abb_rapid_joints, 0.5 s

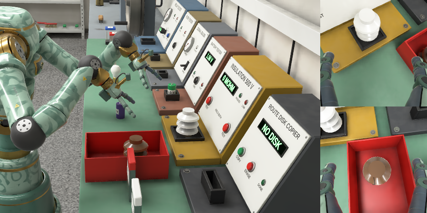R joints 27 57 -12 136 41 -92 135, 400 -245 191, 69 -5 -72, -7 -100 0, 83, tips 0 -49 96, 0 49 97. L joints 50 -3 -30 100 22 -94 99, 485 -54 199, 57 -40 -71, -57 -82 1, 83, tips 0 50 96, 0 -50 97. Torso joints 379. Camera 297 -1381 700, 15 90 -40, 99 -14 4
T_ROB_R: MoveAbsJ [27.2,56.7,-12.0,135.6,41.3,-92.1,135.5], vmax, fine, tool0;
T_ROB_R: g_MoveTo 83.2;
T_ROB_R: Set_thumb [0.0,-49.4,96.4];
T_ROB_R: Set_index [0.0,49.1,97.0];
T_ROB_L: MoveAbsJ [50.0,-2.6,-30.2,100.2,21.7,-94.4,98.9], vmax, fine, tool0;
T_ROB_L: g_MoveTo 83.2;
T_ROB_L: Set_thumb [0.0,49.8,96.1];
T_ROB_L: Set_index [0.0,-49.9,96.6];
Set_torso [378.7];

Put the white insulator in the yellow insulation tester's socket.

Stop;
